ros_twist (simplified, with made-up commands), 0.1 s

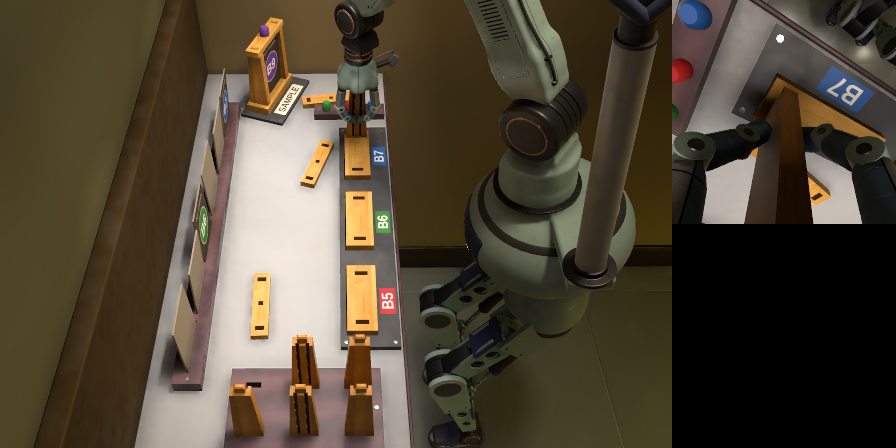R 293 -253 91, 0 1 -100, 0 100 1, 15, tips 0 -19 147, 10 9 145, -10 9 145. Base. Camera 336 952 1095, 0 -66 -75, -100 0 -1

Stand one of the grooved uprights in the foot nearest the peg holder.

twist: {linear: {x: 0.000, y: 0.000, z: 0.009}, angular: {x: 0.00, y: 0.00, z: 0.00}}
gripper: {position: 0.020}
thumb: {thumb_x: 0.000, thumb_y: -0.020, thumb_z: 0.001}
index: {index_x: 0.021, index_y: 0.017, index_z: 0.000}
middle: {middle_x: -0.020, middle_y: 0.017, middle_z: 0.000}
cmd_vel: {linear: {x: 0.000, y: 0.000}, angular: {z: 0.00}}
